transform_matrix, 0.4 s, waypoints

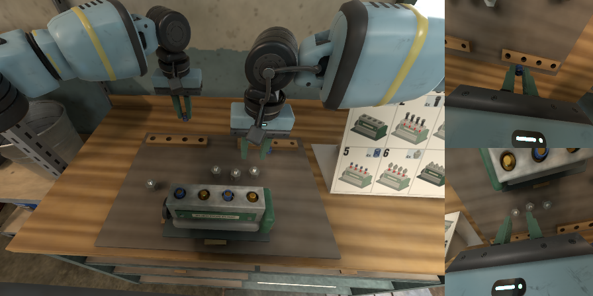R 469 -51 154, 0 0 -100, -1 100 0, 31. L 608 135 152, 0 0 -100, -1 100 0, 16. Base. Head 3 48. Camera 195 4 473, 67 4 -74, 6 -100 0
right matrix: -1.000 -0.007 -0.005 0.469 -0.007 1.000 0.005 -0.051 0.004 0.005 -1.000 0.154; gripper: 0.031
left matrix: -1.000 -0.006 0.002 0.608 -0.006 1.000 -0.004 0.135 -0.002 -0.004 -1.000 0.152; gripper: 0.016
base: 0.000 0.000 0.000
head: 0.055 0.839

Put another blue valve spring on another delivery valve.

right matrix: -1.000 -0.006 -0.001 0.590 -0.006 1.000 0.002 -0.121 0.001 0.002 -1.000 0.084
left matrix: -1.000 -0.007 -0.004 0.465 -0.007 1.000 -0.005 0.085 0.004 -0.005 -1.000 0.200; gripper: 0.000
